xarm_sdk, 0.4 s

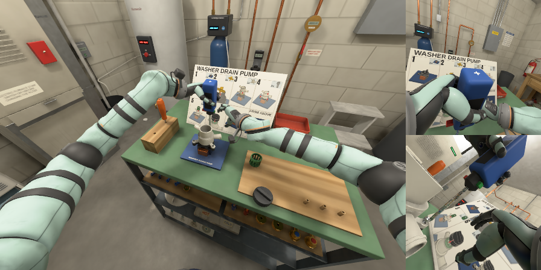R 696 22 108, 55 37 -75, 60 45 66, 60, tips 12 3 105, 20 75 106, 6 75 105. L 630 54 231, -16 -84 -52, -98 20 -1, 29, tips 11 -16 104, 19 -55 104, 5 -61 105. Base. Head 10 32. Camera 181 15 479, 72 14 -68, 17 -99 -3
right.set_servo_cartesian([695.8, 21.5, 107.9, 138.5, 1.5, 125.2])
right.set_gripper_position(631)
right.move_thumb(12.3, 2.8, 104.8)
right.move_index(19.6, 75.0, 105.6)
right.move_middle(5.6, 75.5, 105.5)
left.set_servo_cartesian([629.9, 53.6, 231.3, -178.7, -59.0, -102.5])
left.set_gripper_position(309)
left.move_thumb(11.4, -16.3, 104.2)
left.move_index(19.4, -55.1, 104.4)
left.move_middle(5.3, -61.4, 105.5)
base.move(0.0, 0.0, 0.0)
head.move(9.7, 32.1)

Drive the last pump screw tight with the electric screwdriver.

right.set_servo_cartesian([695.8, 21.8, 108.1, 138.5, 1.5, 125.2])
right.set_gripper_position(629)
right.move_thumb(12.3, 2.9, 104.8)
right.move_index(19.6, 75.2, 105.6)
right.move_middle(5.5, 74.9, 105.6)
left.set_servo_cartesian([630.4, 53.7, 228.7, -179.3, -58.9, -102.1])
left.set_gripper_position(154)
left.move_thumb(14.2, -44.8, 95.4)
left.move_index(17.9, -43.5, 100.9)
left.move_middle(4.5, -44.4, 99.4)
base.move(0.0, -0.1, 0.0)
